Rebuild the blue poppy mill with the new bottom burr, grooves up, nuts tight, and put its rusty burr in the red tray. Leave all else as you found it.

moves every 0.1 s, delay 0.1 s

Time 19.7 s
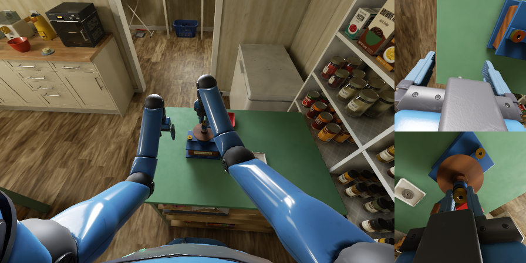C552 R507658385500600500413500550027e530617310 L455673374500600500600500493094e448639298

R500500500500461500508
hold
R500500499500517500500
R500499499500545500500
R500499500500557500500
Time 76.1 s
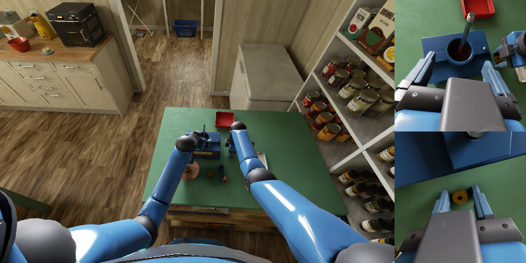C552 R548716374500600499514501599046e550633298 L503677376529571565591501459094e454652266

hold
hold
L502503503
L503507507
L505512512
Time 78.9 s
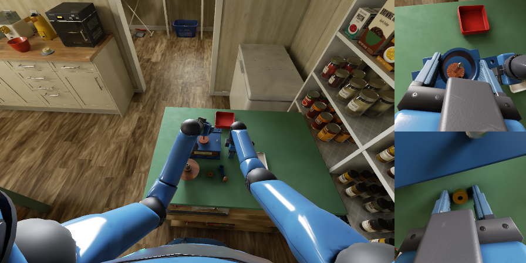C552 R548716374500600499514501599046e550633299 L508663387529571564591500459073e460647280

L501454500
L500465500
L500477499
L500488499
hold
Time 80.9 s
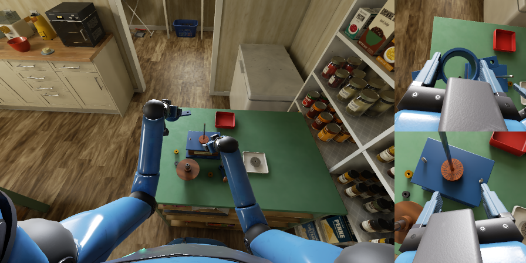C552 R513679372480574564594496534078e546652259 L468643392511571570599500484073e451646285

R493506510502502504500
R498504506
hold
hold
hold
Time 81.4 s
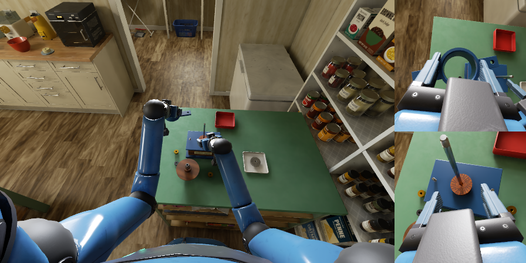C552 R509680376479571567595501530078e545652261 L468643392511571570599500484073e451646285

hold
hold
R500499498 L500498498
hold
L500497498
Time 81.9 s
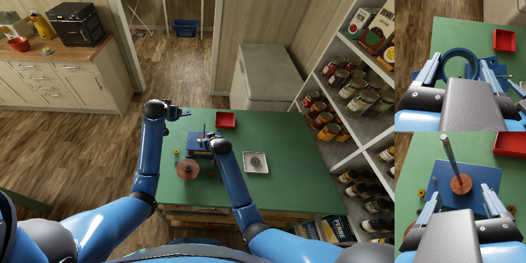C552 R510680376479571567595501530078e545652260 L468643392511571570599500484073e451646285

hold
hold
R499505505
R497511511
R496517517
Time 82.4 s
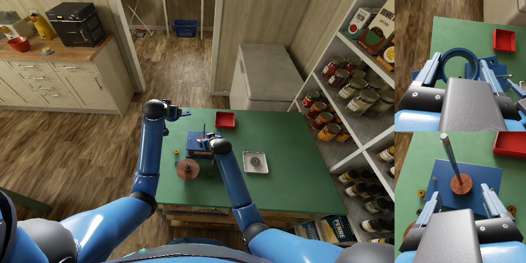C552 R509682378479571567595501530078e544651263 L468642392511571570599500484073e451646285

R495520520
R495518517
R496512512500500500464
R498506506
hold
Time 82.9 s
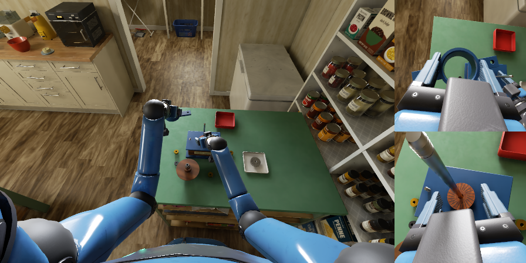C552 R507691386479571567595501530078e543649269 L468643392511571570599500484073e451646285

hold
hold
hold
hold
hold
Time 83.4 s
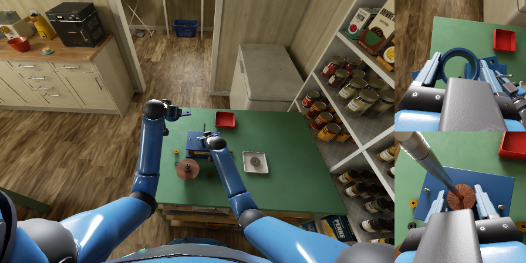C552 R507691386479571567595501530055e542649270 L468642392511571570599500484073e451646285

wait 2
R500494500
R500486499
R500474500
R500465499
R500456499
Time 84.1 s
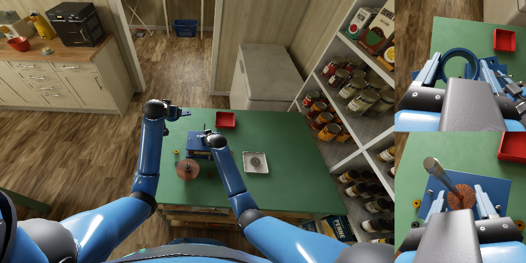C552 R507684386478571567595501530055e542649270 L468643392511571570599500484073e451646285

R500452499
R500451499
R500452500
R500453500
R500457499
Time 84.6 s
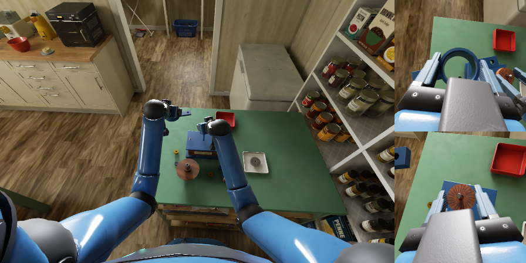C552 R507659386479571567595501530055e540646276 L468642392511571570599500484073e451646285

R500468499
R500480499
R500490499
hold
hold
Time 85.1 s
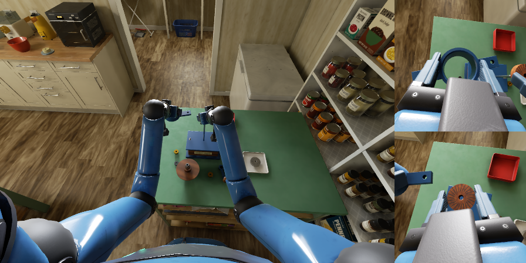C552 R507647386479571567595501530055e539644280 L468642392511571570599500484073e451646285

R500498499 B500500501
B500499507
B500497519
B500495533
B499493545
B499492555
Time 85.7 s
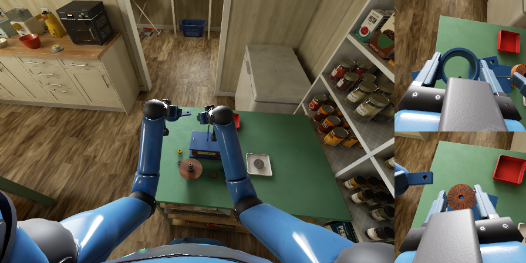C552 R507647386478571567595501530055e538644281 L468643392511571570599500484073e450646284

B500490564
B500489570
B500489573
B500489573
B500490571
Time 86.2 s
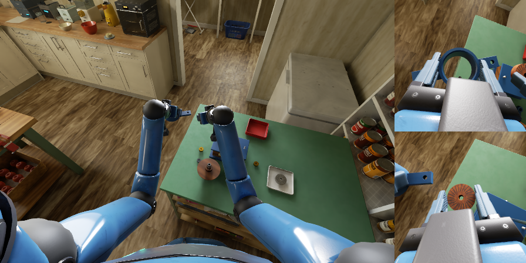C552 R507647386479571567595501530055e539644280 L468643392511571570599500484073e451646285

B499490566
B500491559
B500493549
B500495538
B499496525
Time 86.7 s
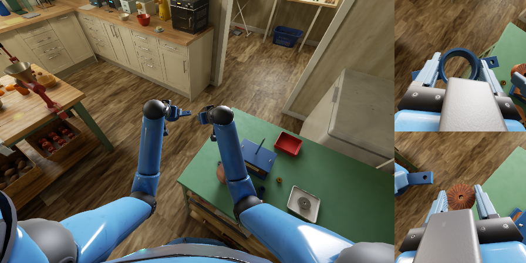C552 R507647386479571567595500530055e539644281 L468642392512571570599500484073e450646285

B500498511
hold
hold
hold
hold
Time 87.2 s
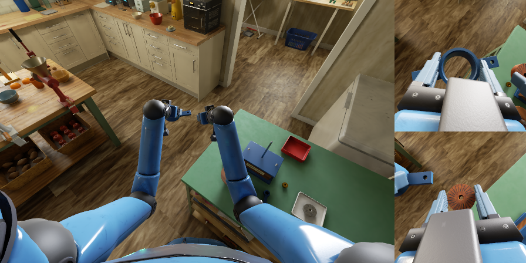C552 R507647386479571567595501530055e539644280 L468642392511571570599500484073e450646285

hold
R508498498500501500500
R518498497500502500500
R534499496499504500500
R548499496499505500500
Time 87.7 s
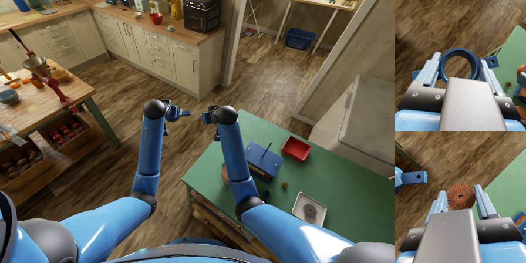C552 R512646386480571567596501528055e541645279 L468643392512571570599500484073e451646285

R557500495499506500500
R561500495499507500500
R563502495499507500500
R563503495500508499500
R561505495500508499500
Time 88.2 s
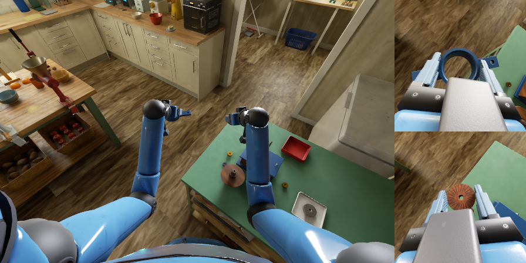C552 R548648384489573568599501514055e552647275 L468642392511571570599500484073e450646285

R561508495499508499500
R561511495499508500500
R561513495500508500500
R560516495501507499500
R559518495501507499500
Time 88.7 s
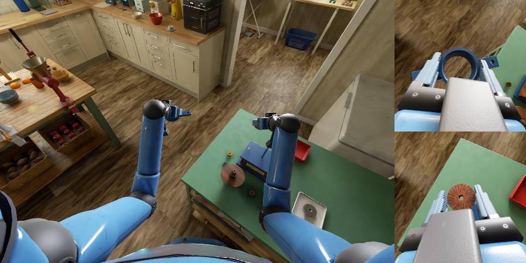C552 R581655381499573568600501500055e562648272 L468643392511571570599500484073e450646285

R557521495500508500500
R556524495500508500500
R555527495501508499500
R553529496501508499500
R552531496501507500500
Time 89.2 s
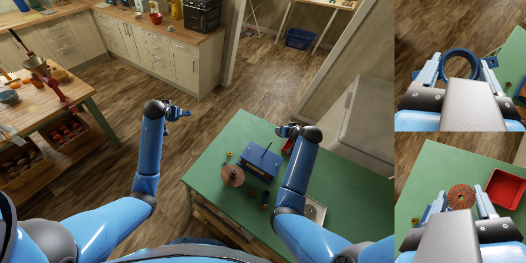C552 R612670379510573568599500486055e570647271 L468642392511571570599500484073e451646285

R552532495501507500500
R552531495501508499500
R551531496501507499500
R545532497502506499500
R537531497502506500500
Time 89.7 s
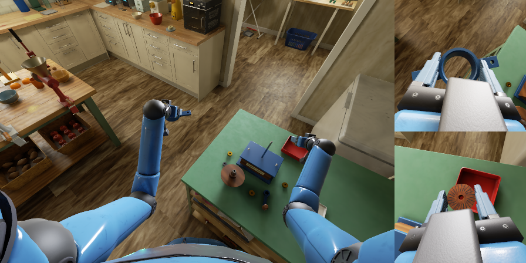C552 R640689377518571568596501473055e580643275 L468642392511571570599500484073e450646285

R521525497
R507517498
R499508500500500499500
R498501500
hold
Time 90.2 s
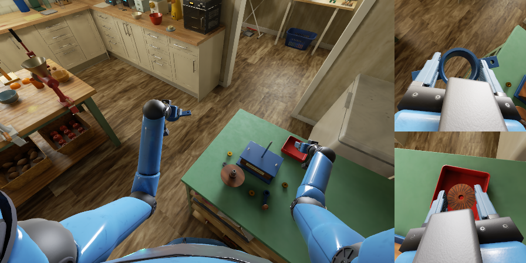C552 R646698377521571567595500470054e584640277 L468643392511571570599500484073e450646285

hold
hold
hold
R497504501
R494511503500499500500
R494521503
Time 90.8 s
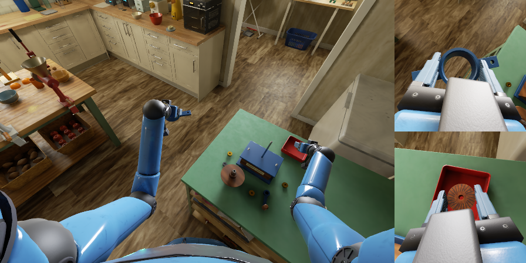C552 R645699378521571567596501470054e584640278 L468642392511571570599500484073e450646285

R496528501500499500500
R498524499
R500515499500500500524
R500507499
hold
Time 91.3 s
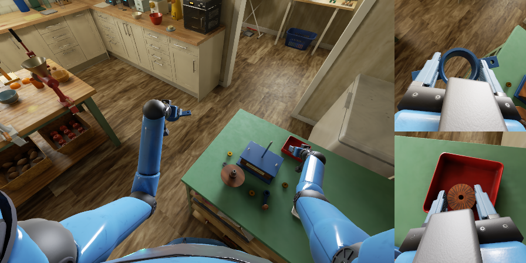C552 R644711378520571568596501471054e586636281 L468643392511571570599500484073e450646285

hold
hold
hold
hold
hold
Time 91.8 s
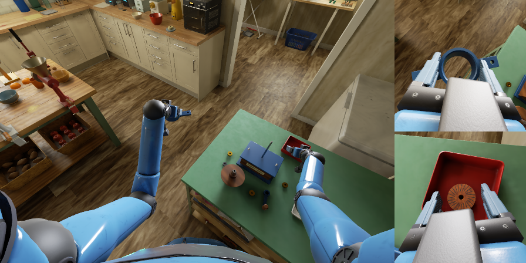C552 R644711379520571568596501471078e587636282 L468642392511571570599500484073e451646285

hold
R499494493
R496487486
R493478479
R490471473
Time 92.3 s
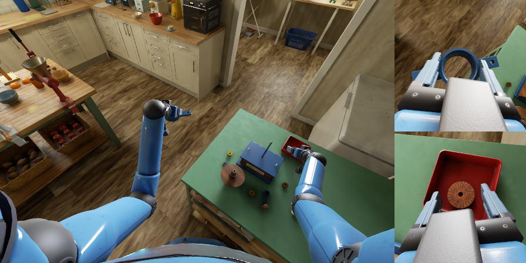C552 R643709376520571567596501471078e584640277 L468643392511571570599500484073e450646285

R484468469
R474467467501499500500
R464466467
R456466467500499500500
R451468469500498500500
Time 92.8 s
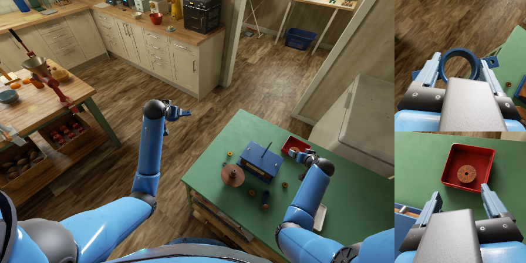C552 R629690357520571568596500472078e564653254 L468642392511571570599500484073e450646285

R448472472
R444477476500498500500
R439486484500498500500
R437497493501498500500
R441508504501498500500
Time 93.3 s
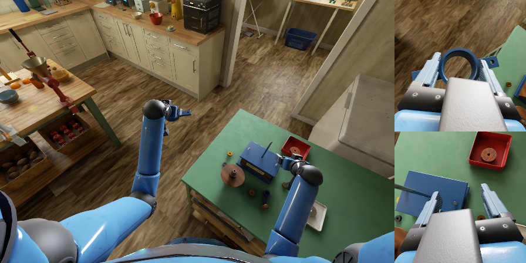C552 R599678345518571568597500474078e550655235 L468642392511571570599500484073e451646285

R449514510
R464514511500498501500
R479510508
R491504504
hold
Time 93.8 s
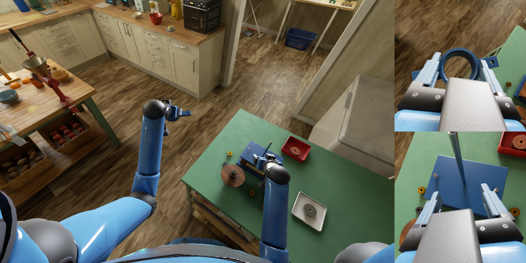C552 R578684349517571569597500476078e550655232 L468643392511571570599500484073e451646285

hold
hold
B500501495
B500502485
B501504472
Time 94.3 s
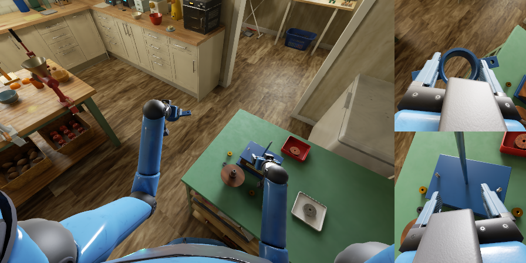C552 R578684350516571569597500477078e550655232 L468642392511571570599500484073e451646285

B501506459
R501500499 B501508447
B501509438
B501509432
B501510429
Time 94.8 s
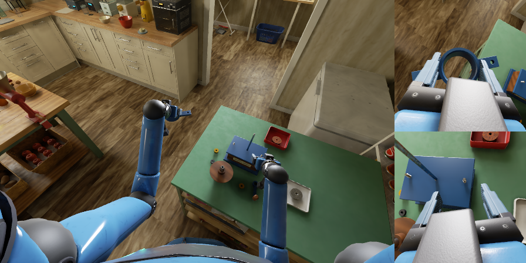C552 R578684349516571569597500477078e550655232 L468643392511571570599500484073e451646285

B501510426
B502510427
B502510430
B501509437
B501508445
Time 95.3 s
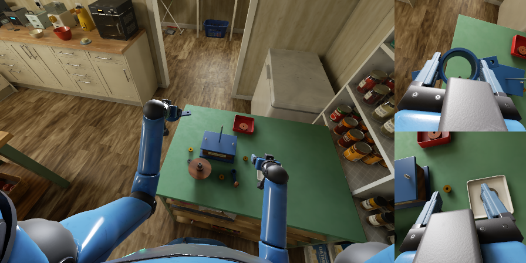C552 R578684349516571569597500477078e550655231 L468642392511571570599500484073e451646286

B501506456
B501505468
B500502481
hold
hold
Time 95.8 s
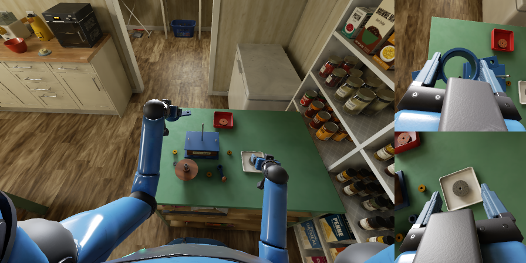C552 R578684349516571569597500477078e550655232 L468642392511571570599500484073e451646285

hold
hold
R499506500
R498515502500499500500
R496527503
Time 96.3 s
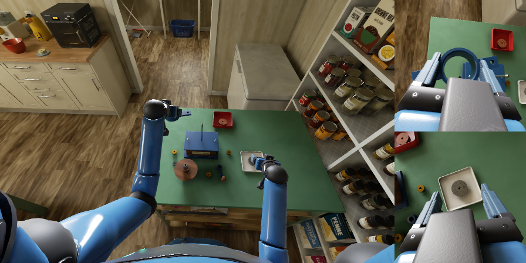C552 R578686350516571569597500477078e550655232 L468642392511571570599500484073e451646285

R495534504500499500500
R496530503
R497519502500499500500
R498509501
hold
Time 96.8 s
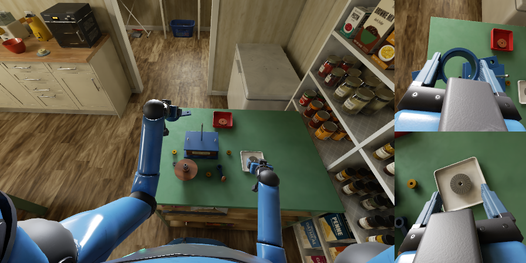C552 R576700352515571569598500479078e550655233 L468642392511571570599500484073e451646285

hold
hold
R502505505
R504511511
R505517518
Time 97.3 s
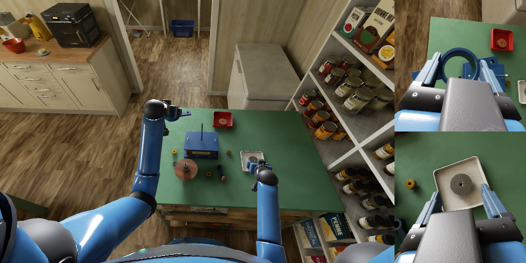C552 R577703355515571569598500479078e551655236 L468642392511571570599500484073e451646285

R505520521
R504518518
R503513513500500500464
R502507506
hold
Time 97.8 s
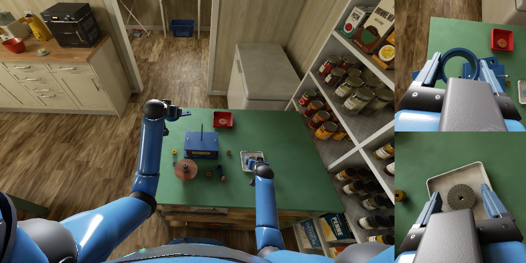C552 R579711363515571569598500479078e553655245 L468643392511571570599500484073e451646285

hold
hold
hold
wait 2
R500491499
R498480500
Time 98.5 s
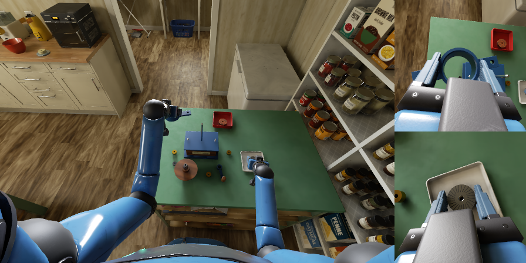C552 R579711363515571569598500479055e553655245 L468642392511571570599500484073e451646285

R486467502500497500500
R472458502500494500500
R459455503499492500500
R450456505499490500500
R447457508500490500500
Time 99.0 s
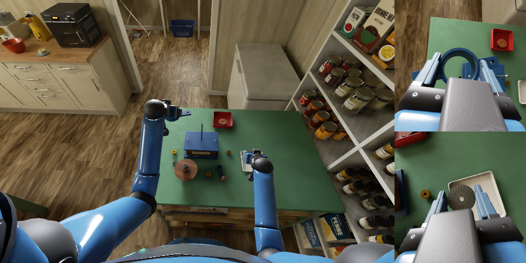C552 R565692364508572569599500488055e552655245 L468642392511571570599500484073e450646285

R447457510500489500500
R447458512500489500500
R447458515500489501500
R447459517500489501500
R448460520501489500500
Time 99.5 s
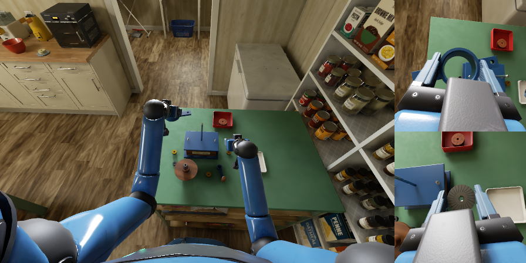C552 R539672370496573569600500506055e550654254 L468642392511571570599500484073e451646285

R449460522501489500500
R450461523501489501500
R452463522502490501500
R457469520502491500500
R472488512501494500500
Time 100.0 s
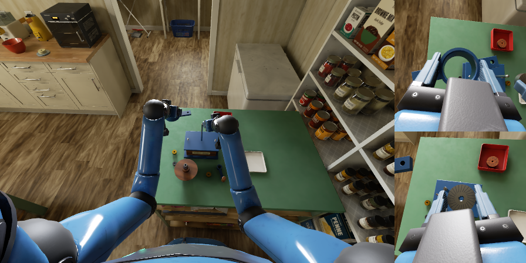C552 R509650384481571567596500527055e539645278 L468643392511571570599500484073e451646285

R488505504501497501500
R497508500
hold
hold
hold
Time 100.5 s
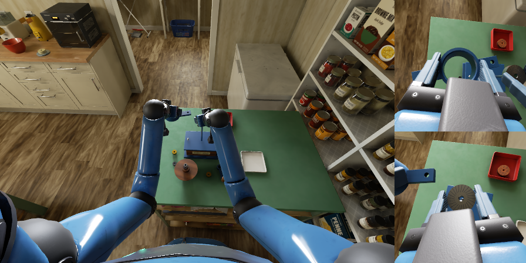C552 R503651387478571567595500531055e539645279 L468642392511571570599500484073e451646285

R500503498
R499508498499500499500
R500509498
R500506499
R501504499
